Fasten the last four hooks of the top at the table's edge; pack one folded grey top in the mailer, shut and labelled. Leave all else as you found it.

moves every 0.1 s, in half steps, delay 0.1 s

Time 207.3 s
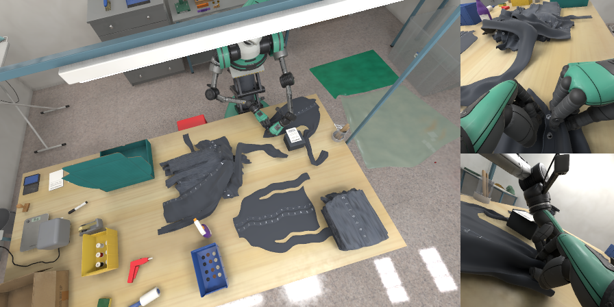C564 R547859481543585469541451423000t516539623i516555625m507545562r490543556l478542551e439837550 L548862471470588536568493573000t521456580i518459621m506457575r490460566l478461560e586816553

hold
Li500501500
Li500502500
Li500502499
R499498502498502499500 L500498500i500502499
R499496504495508495500 L500494498
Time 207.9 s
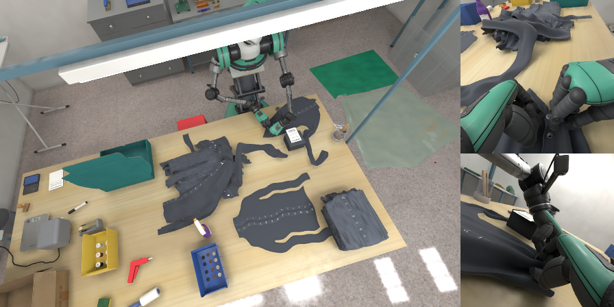C564 R547859481543585469541451423000t516539623i516555625m507545562r490543556l478542551e439837549 L548862471470588536568493573000t521456580i519460621m506457575r490460566l478461560e586816553

R499496504492512492500 L501490498
R499494504489514490500 L501490498i499496502
R499496504489512490500 L501490498i498492504
R499494504489514490500 L501490498i498492504
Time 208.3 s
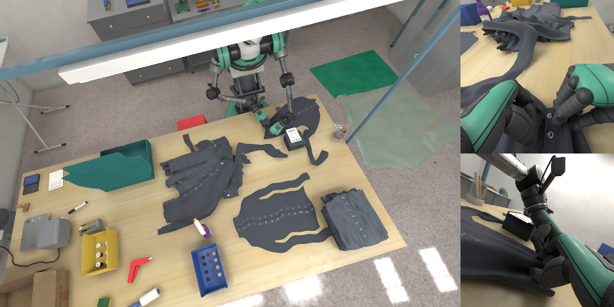C564 R547858481544581462533446423000t516539623i516555625m507545562r490543556l478542551e441841555 L548860471470588536568493573000t521456580i519460621m506457575r490460566l478461560e586815552

R499496504492514492500 L501490498i499495502
R499496504492514492500e516518533 L501492498
R499496504492510494500 L501492498
hold
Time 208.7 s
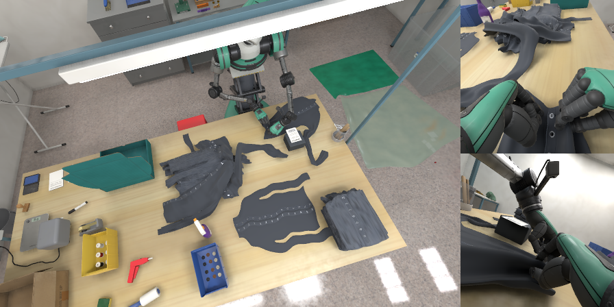C564 R547857482545577455524440423000t516539623i516555625m507545562r490543556l478542551e444845562 L548859470470588536568493573000t521456580i517453624m506457575r490460566l478461560e586814552

hold
hold
hold
R500506500498504499500 L492500502
R499512502495506497500 L484502502
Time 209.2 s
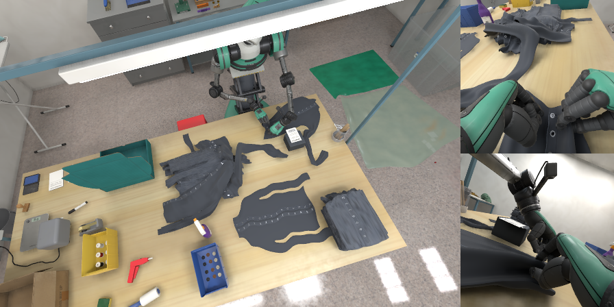C564 R547857482545574451521438425000t516539623i516555625m507545562r490543556l478542551e445846564 L548858470470588536568493573000t521456580i517453624m506457575r490460566l478461560e586814551

R499516504495506497500 L480504503
R500512502496506499500 L482504502
R500508502498504499500 L488502503
hold
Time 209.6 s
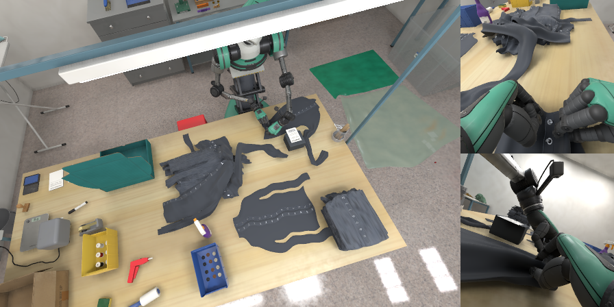C564 R547860482544572447517435426000t516539623i516555625m507545562r490543556l478542551e447848568 L545859470470588536568493573000t521456580i517453624m506457575r490460566l478461560e585815552

hold
R500500500
hold
L500504500
L498510500
L496514501
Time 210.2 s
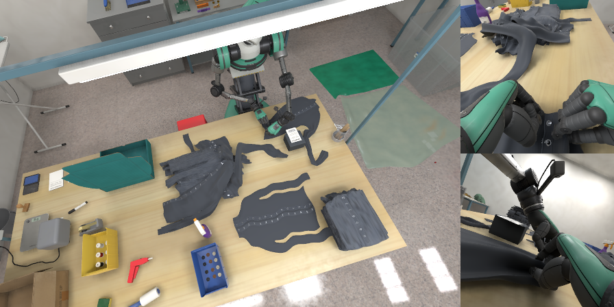C564 R546860482544572447516435426000t516539623i516555625m507545562r490543556l478542551e447848569 L545859470470588536568493573000t521456580i517453624m506457575r490460566l478461560e585815552

L496516499
R502498501500498500500 L498512499
R506498501500496500500
R510498500500494500500
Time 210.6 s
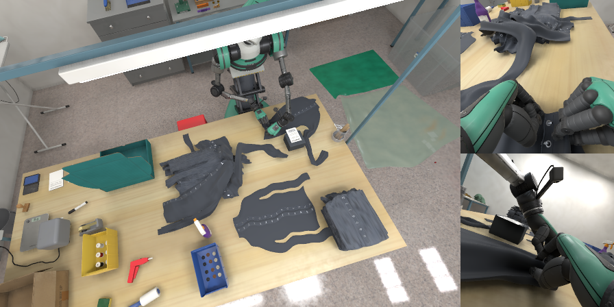C564 R547860483545572447516435426000t516539623i516555625m507545562r490543556l478542551e447848569 L544861470470588536568493573000t521456580i518455624m506457575r490460566l478461560e584815551

R512500499500492500500
R510500500 Li499496501
hold
R502500501
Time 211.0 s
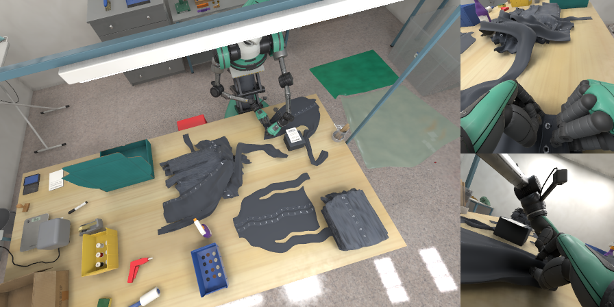C564 R549859483547572449520435427000t516539623i516555625m507545562r490543556l478542551e447847567 L544861470470588536568494573000t521456580i518455623m506457575r490460566l478461560e584815551

L500506502
hold
R502500500500498500500
R504500501500490500500 Li499495502
R506500501500484500500
